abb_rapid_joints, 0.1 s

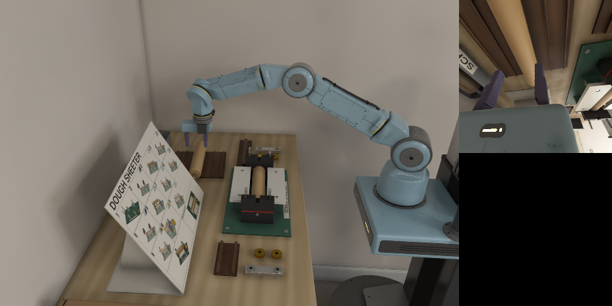R joints 14 58 10 51 -34 85 -123, 730 -123 94, 0 -1 -100, -100 -4 1, 54. Torso joints 517. Base. Camera 521 1126 783, 8 -86 -50, -100 -9 -1
MoveAbsJ [14.3,57.8,10.3,51.4,-34.2,85.2,-122.8], vmax, fine, tool0;
g_MoveTo 54.4;
Set_torso [517.4];
Set_base [0.0,0.0,0.0];

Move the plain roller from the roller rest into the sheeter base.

MoveAbsJ [14.5,58.7,10.4,52.3,-33.7,82.9,-121.7], vmax, fine, tool0;
